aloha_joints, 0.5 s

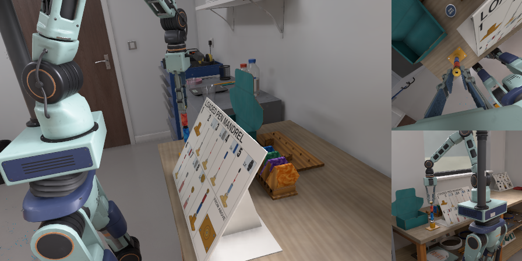R joints 20 22 52 122 -22 47 -108, 380 170 229, -1 1 -100, -45 -89 -1, 22. Torso joints 442. Base. Camera 237 -737 501, 18 90 -39, 97 -23 -9
[0.352, 0.376, 0.915, 2.124, -0.387, 0.820, -1.880, 0.16, 0.442, 0.000, 0.000, 0.000]

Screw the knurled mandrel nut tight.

[0.158, 0.306, 0.676, 2.128, -0.252, 0.786, -0.987, 0.00, 0.442, 0.000, 0.000, 0.000]
